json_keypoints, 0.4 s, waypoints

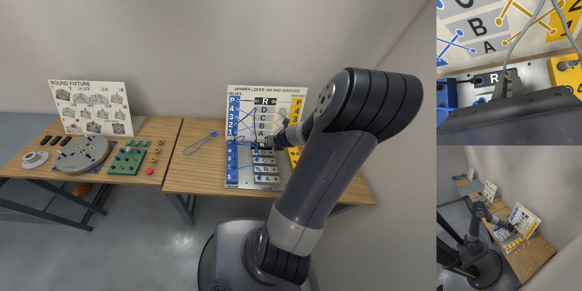R 532 -85 63, 54 4 -84, 9 -100 0, 13. Base. Camera 16 158 663, 63 4 -78, 6 -100 0
{"arm": {"points": [467.2, -90.2, 163.6, 530.4, -68.4, 62.6, 533.3, -101.4, 62.7]}, "base": [0.0, 0.0, 0.000]}

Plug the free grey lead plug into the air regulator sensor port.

{"arm": {"points": [466.9, -90.1, 158.4, 530.3, -74.8, 57.1, 532.0, -94.7, 57.2]}}
